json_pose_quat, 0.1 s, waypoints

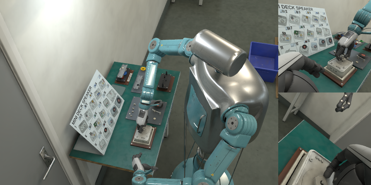R 358 -174 858, 2 2 -100, 65 76 3, 11, tips 18 28 106, 18 64 108, 6 44 67. L 398 85 938, -64 -37 -67, -50 86 0, 96, tips 15 12 123, 21 -106 124, 4 -106 125. Base. Camera 556 856 2367, -12 -65 -75, -97 25 -6
{"right": {"position": [0.358, -0.174, 0.858], "rotation": [0.003, 0.345, 0.939, 0.014], "gripper": 0.011, "thumb": [0.018, 0.028, 0.106], "index": [0.018, 0.064, 0.108], "middle": [0.006, 0.044, 0.067]}, "left": {"position": [0.398, 0.085, 0.938], "rotation": [0.391, 0.239, -0.882, 0.105], "gripper": 0.096, "thumb": [0.015, 0.012, 0.123], "index": [0.021, -0.106, 0.124], "middle": [0.004, -0.106, 0.125]}, "base": [0.000, 0.000, 0.000]}

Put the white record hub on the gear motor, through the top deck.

{"right": {"position": [0.359, -0.175, 0.857], "rotation": [0.003, 0.345, 0.938, 0.014], "gripper": 0.009, "thumb": [0.018, 0.029, 0.105], "index": [0.018, 0.060, 0.106], "middle": [0.006, 0.045, 0.066]}, "left": {"rotation": [0.391, 0.244, -0.881, 0.107]}, "base": [0.000, 0.000, 0.001]}
